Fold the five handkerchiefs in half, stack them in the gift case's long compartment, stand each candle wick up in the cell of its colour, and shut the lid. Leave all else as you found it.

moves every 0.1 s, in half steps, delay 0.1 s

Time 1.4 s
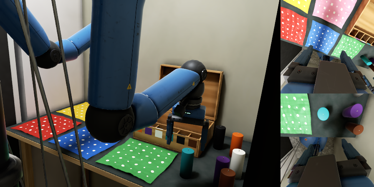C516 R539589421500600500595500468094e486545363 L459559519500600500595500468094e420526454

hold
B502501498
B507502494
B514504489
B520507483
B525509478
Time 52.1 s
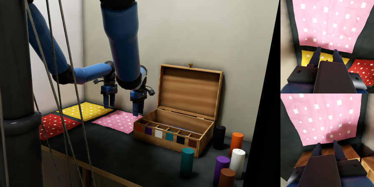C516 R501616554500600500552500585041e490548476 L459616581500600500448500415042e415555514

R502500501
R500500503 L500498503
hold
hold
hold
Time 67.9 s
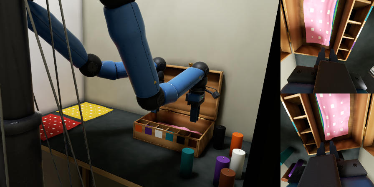C516 R565601505500600501551499586018e510558448 L522601530499600501449500414018e448542499

hold
hold
hold
B499504500
B497512500
B493524500
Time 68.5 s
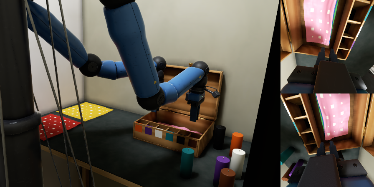C516 R565601505499600501551500586018e510558449 L521601530499600501449500414018e448541499

B490535500
L488496503500500497500 B488543501
R489492501 B486548501
L494498501 B486550500
B486549500
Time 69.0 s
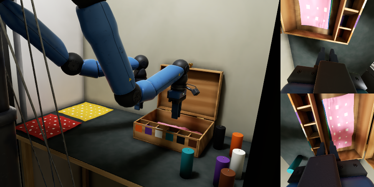C516 R542600511500600500551500586018e491558454 L498600536500600500449500414018e428542504

B487545500
B489538500
B492529500
B495518500
hold
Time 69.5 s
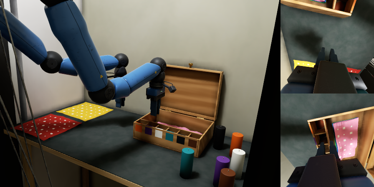C516 R520600517500600500551500586018e467558460 L476600542500600500449500414018e405542510

hold
hold
hold
hold
hold
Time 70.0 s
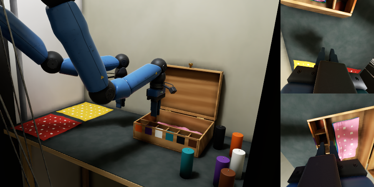C516 R521601516499600501551500586018e466558460 L478601542499600501449500414018e403542511

hold
hold
hold
hold
R492500501 L492500501500492500500
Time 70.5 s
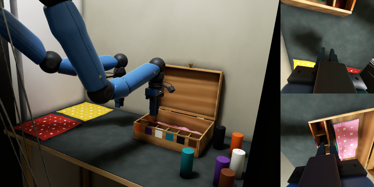C516 R520601517500600500551500586018e465558460 L477601542500600500449500414018e403542511

R478498503 L476498504500482500500
R463498504 L462498506500474500500
R455498505500500500503 L455498505500468500503
R453498504 L452500506500464500500
R455500502500500500504 L452500506500462500504
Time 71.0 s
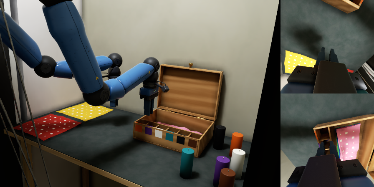C516 R512601518500600500551500586018e462560459 L468600543500600500469500405018e397547510

R456500504 L455500505500462500500
R455500505 L455500505500464500500
R455500505 L452500506500464500500
R453500504499500502503 L452500506500464500503
R455500505 L453500504499464502500
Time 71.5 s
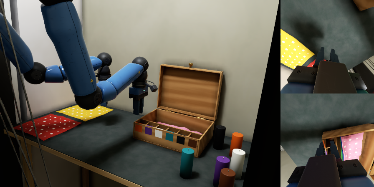C516 R500601519500600500551500586025e455562456 L455600545500600500505500400025e386554508

R455500505500500500500 L455500505500464500500
R455500505 L455500505500464500500
R455500505 L453502504500464500500
R453500504 L455500505500464500500
R453498504500500500504 L455500505499464502504
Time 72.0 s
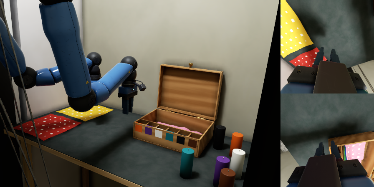C516 R487601520500600500551500586025e450564453 L443601546500600500539500408025e377559506

R453500504 L455500505499464502500
R455500502500500500505 L453500504500462500505
R456500504 L453500504500464500500
R456500504 L453500504500464500500
R453500504 L456500504500464500500
